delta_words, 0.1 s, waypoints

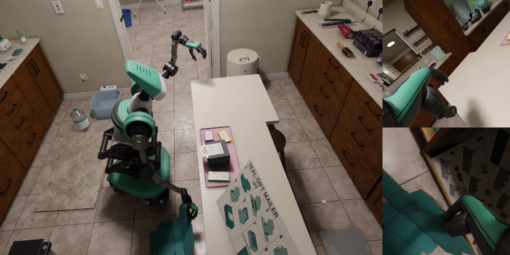R -162 1825 978, -33 81 -48, 88 45 16, 0, tips 16 39 124, 21 50 126, 5 51 123, -13 50 121, -28 49 109. L -17 924 1681, 37 91 -19, -81 42 40, 63, tips 14 -8 124, 24 -86 125, 6 -85 125, -10 -40 66, -21 -39 60. Base. Camera 2007, -6 68 73, 100 8 0

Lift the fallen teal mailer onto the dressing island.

R left 19 up 50 near 27 tipnear 1 ccw 1 tipleft 4t504535481i498478489m499494497r501496499l500500500 L up 1 away 1 tipaway 1 open 1t500500500i500501500r500500501l500500500 B500500500
